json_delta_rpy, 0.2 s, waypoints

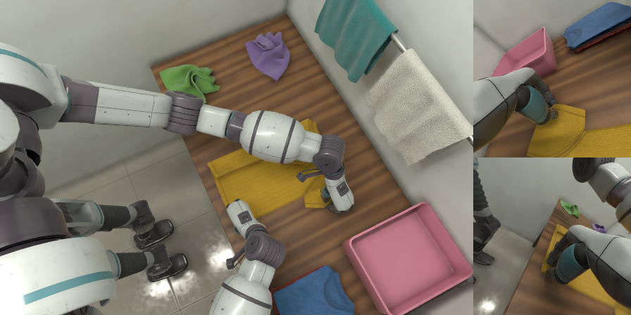R 405 -132 23, 0 8 -100, 5 100 8, 8, tips 21 39 154, 30 68 155, 6 68 155. L 709 -215 22, -1 4 -100, -23 97 4, 5, tips 22 -44 153, 29 -70 155, 6 -69 155. Base. Camera 328 -289 1148, 14 30 -94, 90 -43 0

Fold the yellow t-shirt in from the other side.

{"right": {"position": {"x": 0.2, "y": 4.9, "z": -5.0}, "rotation": {"roll": 0.7, "pitch": 0.0, "yaw": 0.0}, "grip": 0.00, "thumb": {"thumb_x": 1.1, "thumb_y": 7.3, "thumb_z": -0.5}, "index": {"index_x": 0.0, "index_y": -6.0, "index_z": -0.5}, "middle": {"middle_x": 0.0, "middle_y": -5.5, "middle_z": -0.5}}, "left": {"position": {"x": -0.1, "y": 4.6, "z": -2.1}, "rotation": {"roll": 0.3, "pitch": 0.1, "yaw": 0.0}, "grip": 0.00, "thumb": {"thumb_x": 0.0, "thumb_y": -4.0, "thumb_z": 0.0}, "index": {"index_x": 0.0, "index_y": 7.6, "index_z": -1.1}, "middle": {"middle_x": 0.0, "middle_y": 5.0, "middle_z": 0.0}}, "base": {"forward": 0.0, "left": -0.1, "turn_left": 0.0}}
